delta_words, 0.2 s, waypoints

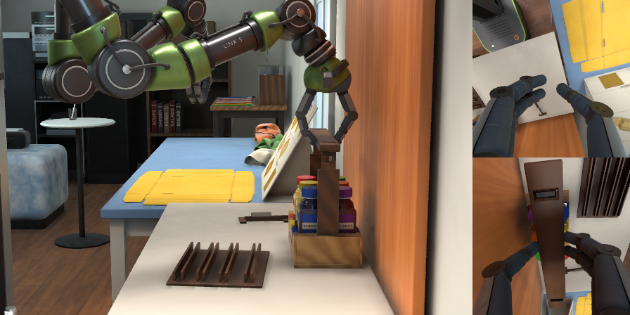R 172 183 1453, -2 100 1, -100 -2 1, 32, tips 0 -25 145, 12 25 146, -12 24 146. L -93 141 1926, 0 100 0, 40 0 92, 15, tips 0 16 145, 12 -15 146, -12 -15 146. Base. Camera 425, 0 15 99, 100 0 0

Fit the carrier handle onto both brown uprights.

R right 3 down 1 near 1 tipaway 0 close 15t500520494i500482494m500481494 L right 0 open 1t500500500i500500500m500500500 B500500500
